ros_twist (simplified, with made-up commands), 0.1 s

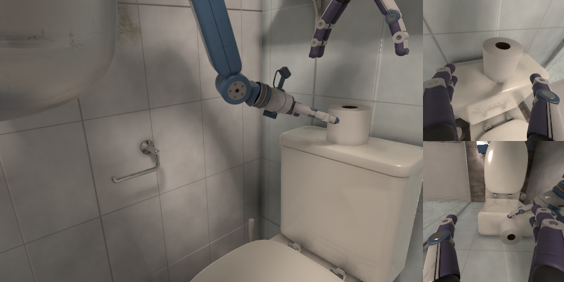R 613 -120 966, 0 0 -100, 1 100 0, 126, tips 0 -75 146, 12 74 147, -12 74 147. L 726 12 806, 83 -42 -38, -45 -89 2, 126, tips 0 75 145, 12 -74 147, -12 -74 147. Camera 48 -339 974, 64 70 -30, 73 -68 -5

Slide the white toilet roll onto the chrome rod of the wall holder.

right_twist: {linear: {x: 0.000, y: 0.000, z: 0.000}, angular: {x: 0.00, y: 0.00, z: 0.00}}
right_gripper: {position: 0.126}
right_thumb: {thumb_x: 0.000, thumb_y: 0.000, thumb_z: 0.000}
right_index: {index_x: 0.000, index_y: 0.000, index_z: 0.000}
right_middle: {middle_x: 0.000, middle_y: 0.000, middle_z: 0.000}
left_twist: {linear: {x: -0.008, y: -0.011, z: -0.001}, angular: {x: -0.09, y: -0.07, z: -0.09}}
left_gripper: {position: 0.126}
left_thumb: {thumb_x: 0.000, thumb_y: 0.000, thumb_z: 0.000}
left_index: {index_x: 0.000, index_y: 0.000, index_z: 0.000}
left_middle: {middle_x: 0.000, middle_y: 0.000, middle_z: 0.000}
